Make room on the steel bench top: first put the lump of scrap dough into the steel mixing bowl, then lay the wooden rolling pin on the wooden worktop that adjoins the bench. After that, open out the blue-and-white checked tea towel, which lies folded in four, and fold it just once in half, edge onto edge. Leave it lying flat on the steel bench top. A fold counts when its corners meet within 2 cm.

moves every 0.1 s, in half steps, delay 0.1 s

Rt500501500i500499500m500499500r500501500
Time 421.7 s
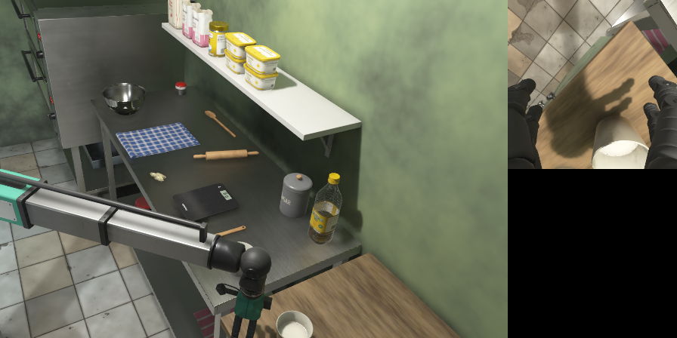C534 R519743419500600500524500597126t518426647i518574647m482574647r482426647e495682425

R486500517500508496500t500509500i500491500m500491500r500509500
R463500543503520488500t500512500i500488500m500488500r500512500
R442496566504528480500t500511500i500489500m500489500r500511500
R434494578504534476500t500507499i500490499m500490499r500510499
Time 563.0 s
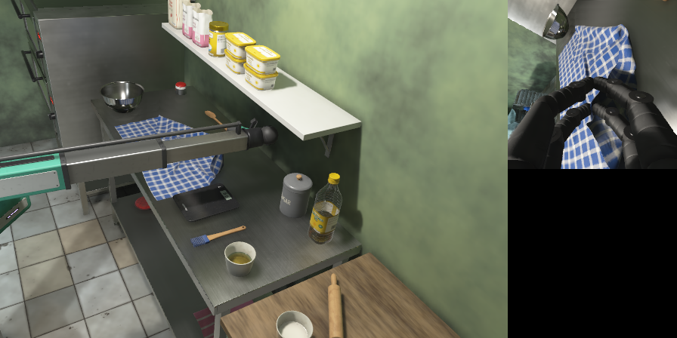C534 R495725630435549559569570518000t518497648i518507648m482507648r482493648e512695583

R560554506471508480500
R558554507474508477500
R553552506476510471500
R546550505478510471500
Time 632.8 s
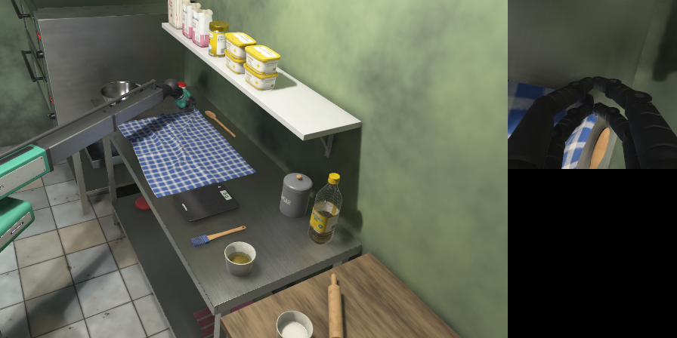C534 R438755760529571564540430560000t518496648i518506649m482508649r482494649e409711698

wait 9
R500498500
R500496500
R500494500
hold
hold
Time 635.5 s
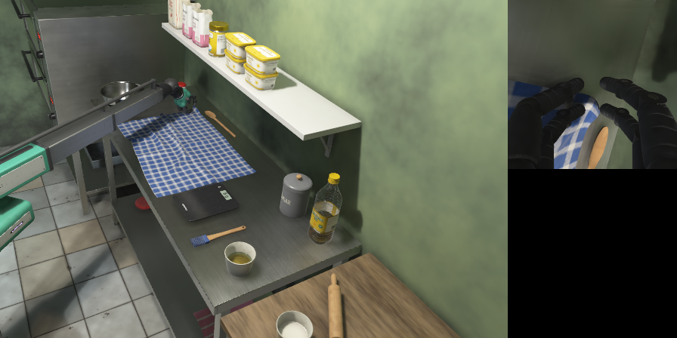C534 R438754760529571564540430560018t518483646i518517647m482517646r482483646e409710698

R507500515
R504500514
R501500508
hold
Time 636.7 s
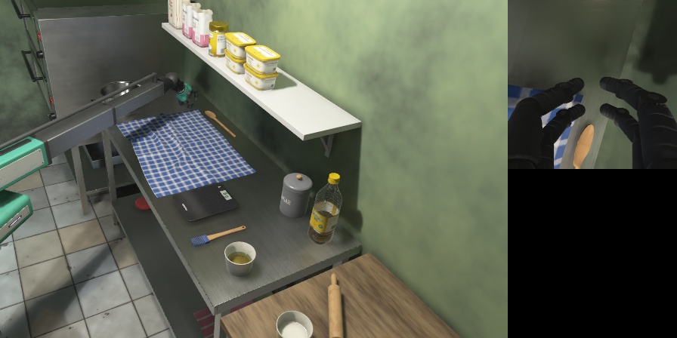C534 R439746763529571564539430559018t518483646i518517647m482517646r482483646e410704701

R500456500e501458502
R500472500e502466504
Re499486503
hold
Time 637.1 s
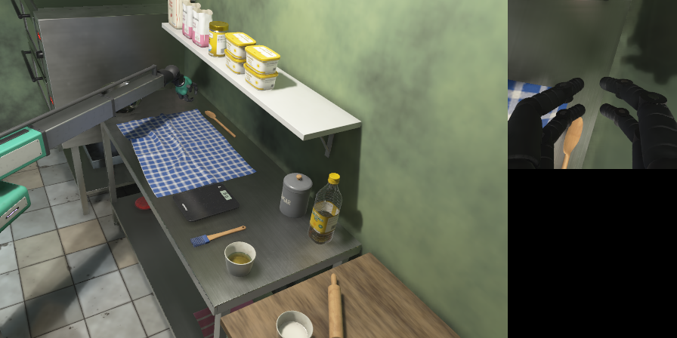C534 R439738763529571564540430560018t518483646i518517647m482517646r482483646e410694701

R500502500
hold
hold
R489498476506512508500t500492500i500508500m500507500r500493500
R477494449512524517500t500484500i500516500m500516500r500485500
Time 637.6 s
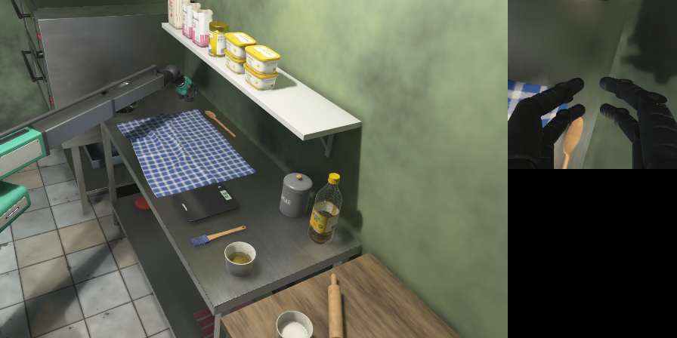C534 R439738763529571564540430560018t518483646i518517647m482517646r482483646e410695701

R469492431514530522500t500478500i500523499m500523500r500477500
R466494425517534527500t500475500i500526499m500526500r500474500
R465492424520536528500t500474500i500527500m500527500r500473500
R463490424519536527500r500481500
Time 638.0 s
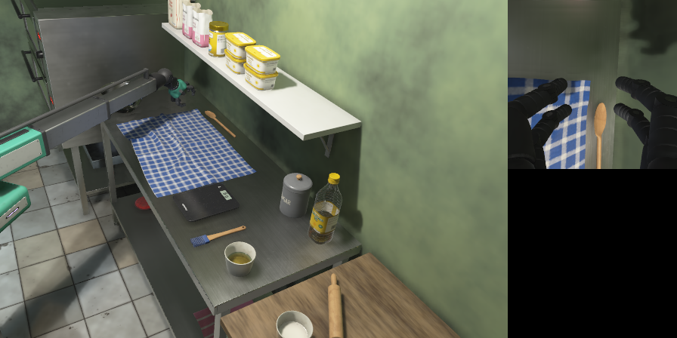C534 R433737749532569565562433541064t518460647i518539647m482539647r482461647e402694687

R463492424519534527500
R465494424520534528500
R464494422520534528500
R463494424520534528500
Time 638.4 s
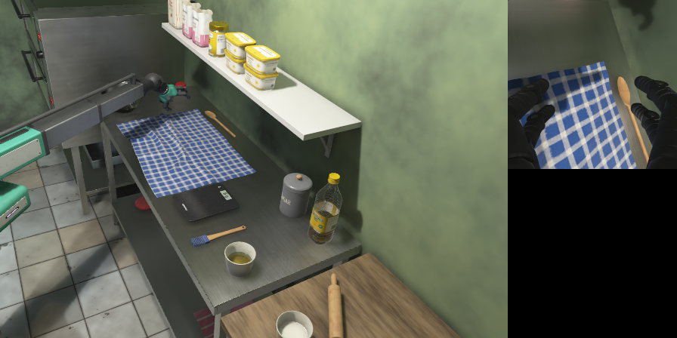C534 R425735732535567566583445512099t518442646i518557647m482557647r482443647e393694669

R461496423519536527500
R458500422516538526500
R456502423516538526500
R455502424516538526500
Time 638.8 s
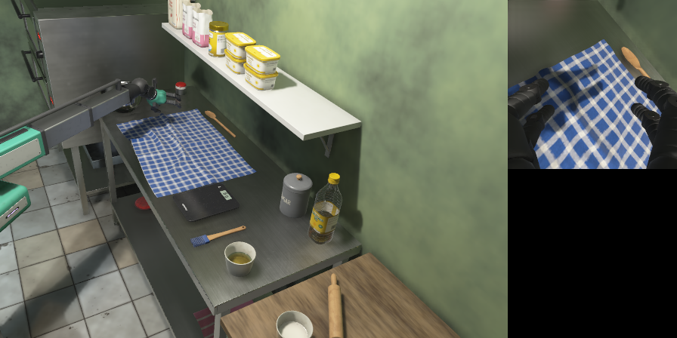C534 R416734714539565565591464481100t518442646i518558647m482557647r482442647e381694652

R452504423513540525500
R452504423513540523500
R455502424514540522500
R452502423516542521500
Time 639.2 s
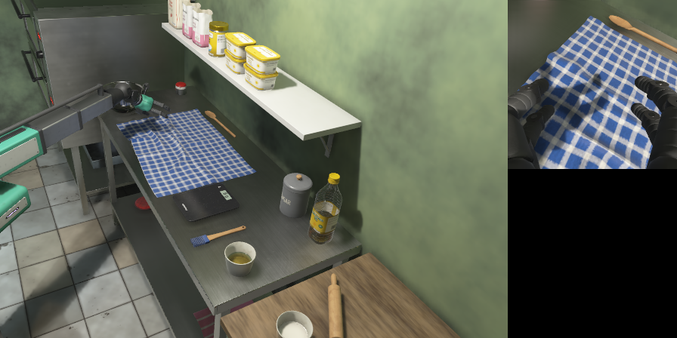C534 R406735697546565560586485451100t518442646i518558647m482557647r482442647e368695637

R450500424516542521500
R455500424517540519500
R460500437516534515500
R467500451512528512500
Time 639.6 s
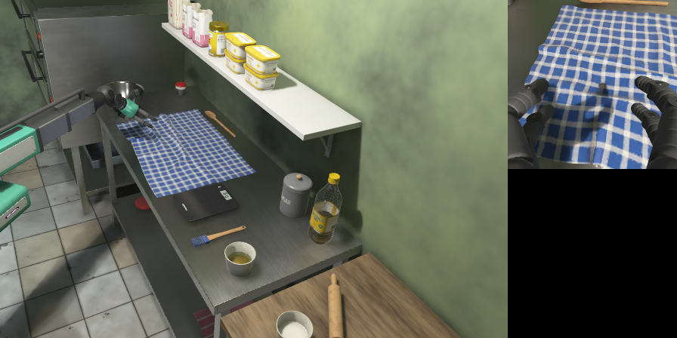C534 R396735679554566553567505426100t518442646i518558647m482557647r482442647e354694624

R483500473508516507500
hold
hold
hold
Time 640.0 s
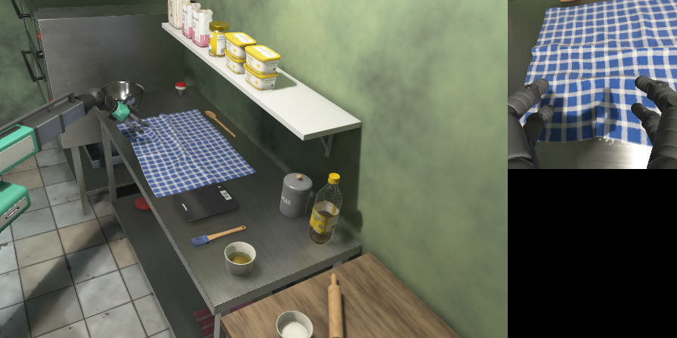C534 R391735672557566550556514418100t518442646i518558647m482557647r482442647e348694618

R501522497490500511500t500497500i500503500m500503500r500497500
R501542493479500522500t500491500i500509500m500510500r500491500
R504550494475500527500m500509500
R503550492472500530500
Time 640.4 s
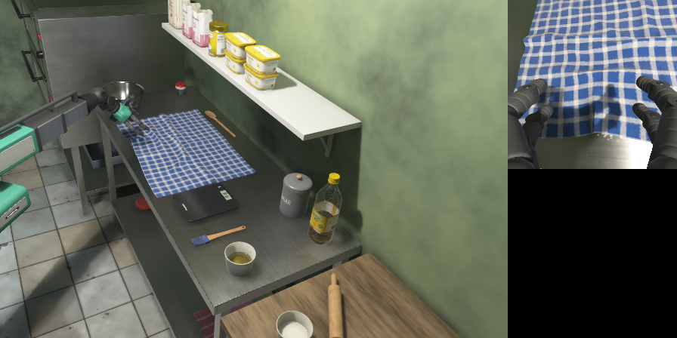C534 R391740672551573545555512417108t518438647i518561647m482561647r482439647e351694621

R503546492473500532500
R502540495473500532500
R503534497473500532500
R504528498473500532500
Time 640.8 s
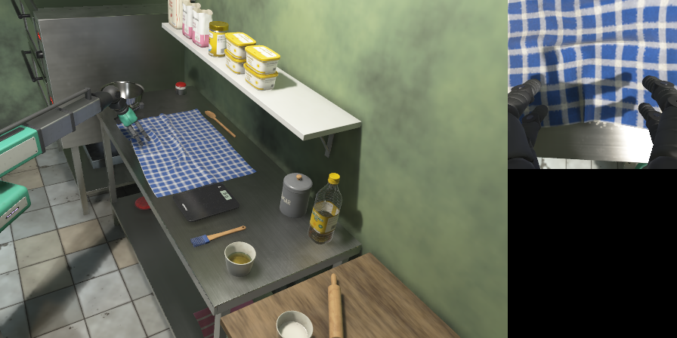C534 R391750669532591528553507415118t518433646i518566647m482567647r482434647e362694629

R503522501473500532500
R503514503472500530500
R503508503477500526500
R502504504484500518500
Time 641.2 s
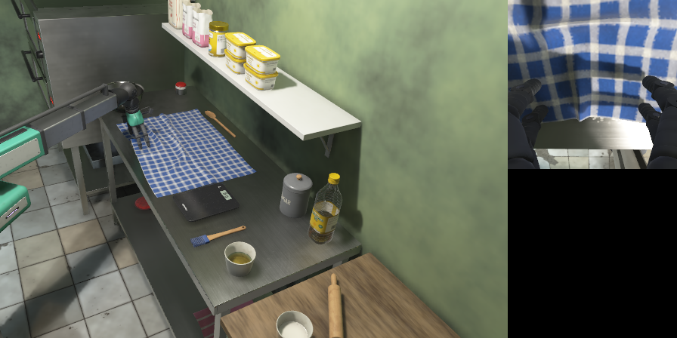C534 R391755669509599508552502414118t518433646i518566647m482567647r482434647e375694642

R500500500492500510500
hold
hold
hold
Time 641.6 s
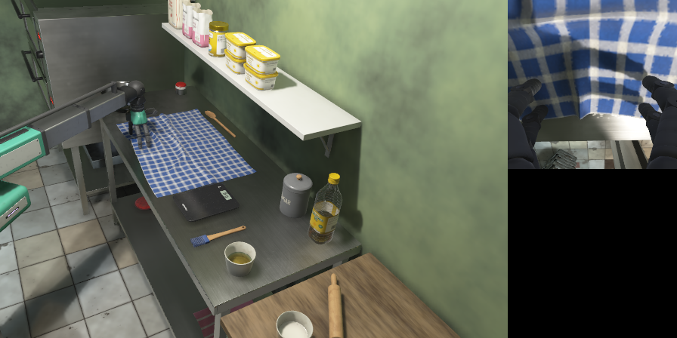C534 R391756669499600500552500414118t518433646i518566647m482567647r482434647e381694647

R501502502
R501506502
R500512500e497512499
R500512500e499512498
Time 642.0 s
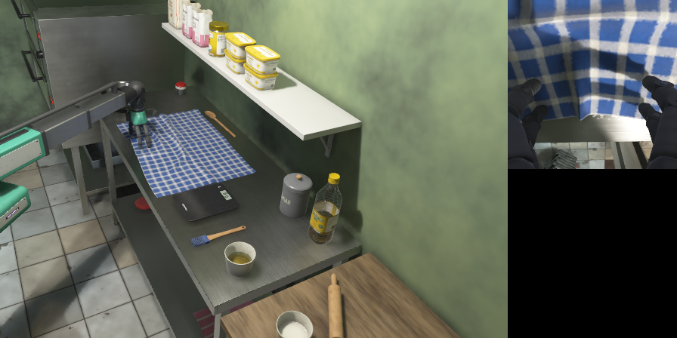C534 R391757669500600500552500414118t518433646i518566647m482567647r482434647e381695647

hold
hold
hold
R500502500r500499500
R500504500i500501500
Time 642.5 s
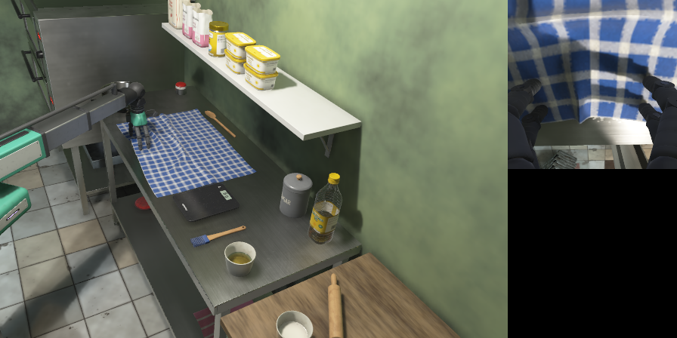C534 R391758669500600500552500414118t518433646i518567647m482567647r482433647e381696647

hold
hold
hold
R492502497t500497501i500503500m500503501r500497500
R485502491
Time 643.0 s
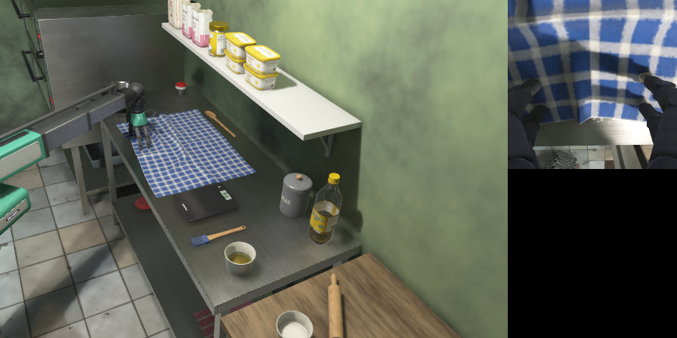C534 R391758669500600500552500414120t518432646i518568647m482568646r482432647e381697647

R480502489t500498500i500502500r500498500
R478502490
R478502490i500499501m500497501
R478502490500500500500t500502501i500498501m500496501r500502501
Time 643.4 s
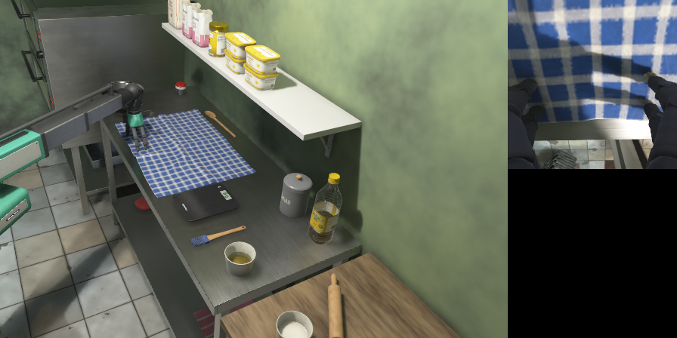C534 R388758667500600500552500414126t519428646i518572646m482574646r482428646e377697644

Rm500495501
Ri500497501m500495501r500503501
R498502501t500504501i500494502m500494502r500507502
Rt500508502i500488503m500488504r500512503
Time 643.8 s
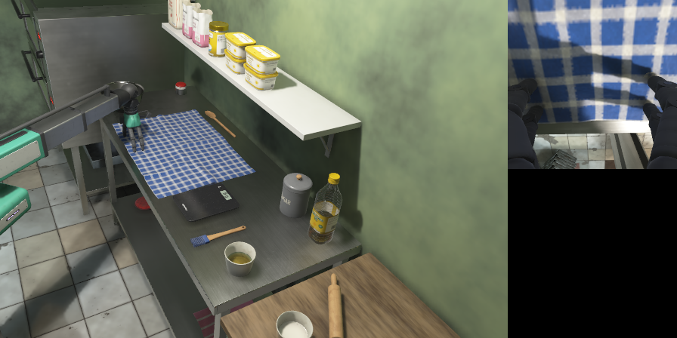C534 R385758665500600500552500414126t519428646i518572646m482572646r482428646e374697643

Rt500510503i500486504m500486505r500514504
R498500501t500508502m500488503
R499494503t500504501i500493502m500492502r500508502e498492501
R499490503t500501500i500496501m500496501r500504501e500488500
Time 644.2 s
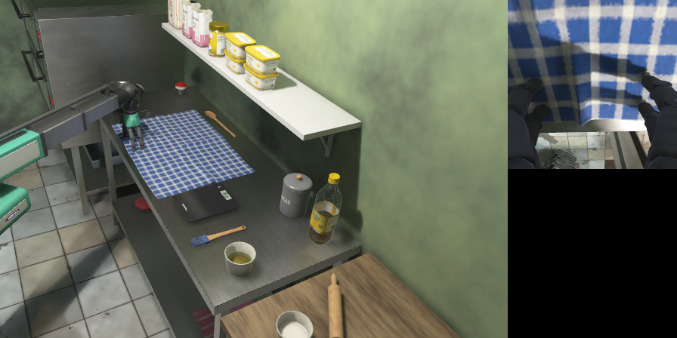C534 R385757665500600500552500414114t519435648i518565648m482566648r482435648e374697643

Ri500501500m500501500r500500499
Rt500494499i500508498m500508498r500492498
Rt500495499m500507498r500492498
Rt500496499i500505498
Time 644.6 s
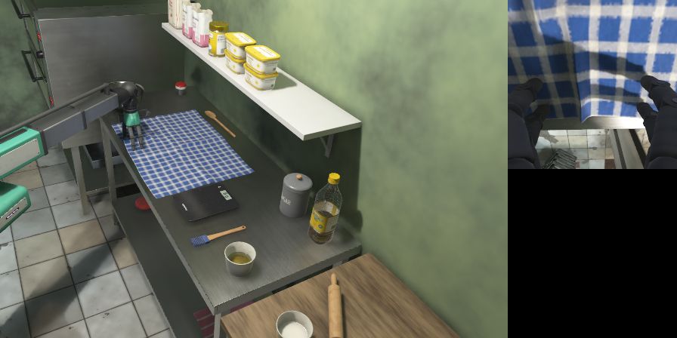C534 R385756666500600500552500414118t519432648i518566648m482567648r482434648e374695643

hold
hold
R499500503494500496500
R498498505487500491500
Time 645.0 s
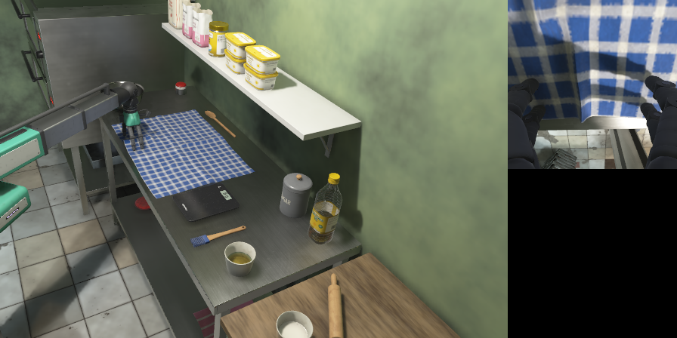C534 R385756665500600499552499414124t519430647i518569647m482570647r482431647e374695643

R498498505489500494500
hold
hold
hold
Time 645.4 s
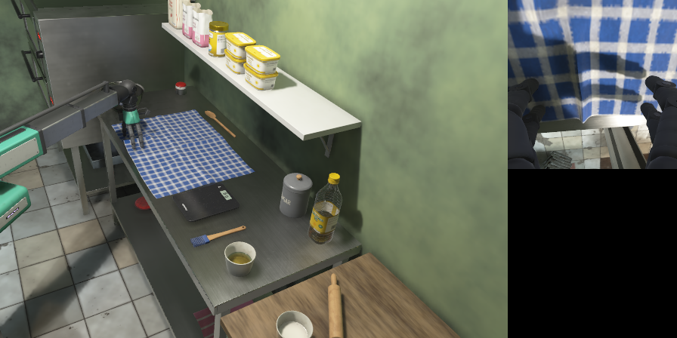C534 R384756666504600493551492415124t519430647i518570647m482570647r482430647e372695647

hold
R500504500
R500506500
hold
R500502500499500498500
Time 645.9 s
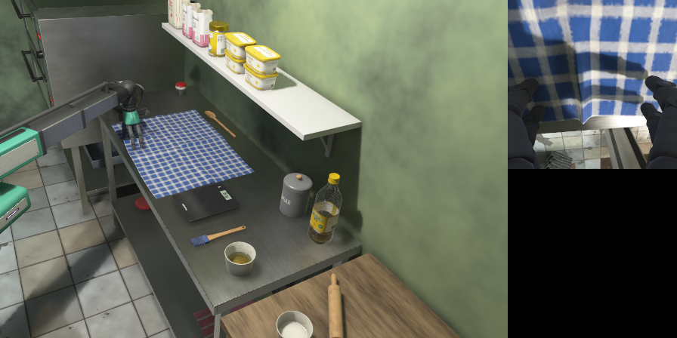C534 R384757666503600494551493415124t519429647i518570647m482570647r482430646e372695647

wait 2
R501502502t499501500
hold
R501502502
hold
Rt500502500
hold
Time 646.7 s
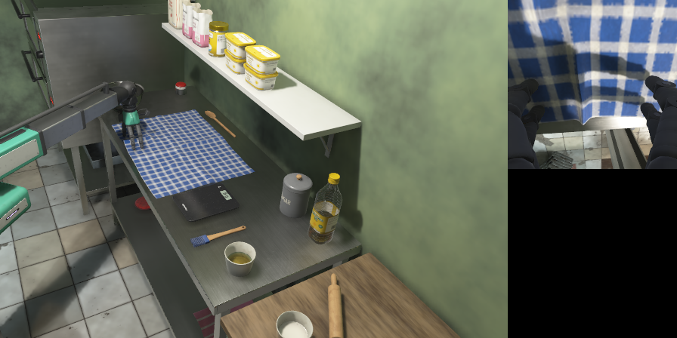C534 R384757666503600495551494414124t518430646i518570647m482570647r482429646e372696646

hold
R496502506r500501501
R493502514t500501501
R492502517r500502501
R492502517
R494502511
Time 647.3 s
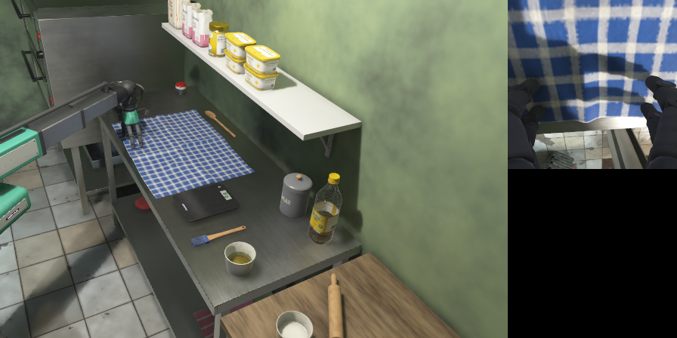C534 R383757668503600495551494414123t518430646i518570647m482570647r482429646e372696648

Rr500502501
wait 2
R501500502
R501494502t500500501r500502501
R499492503
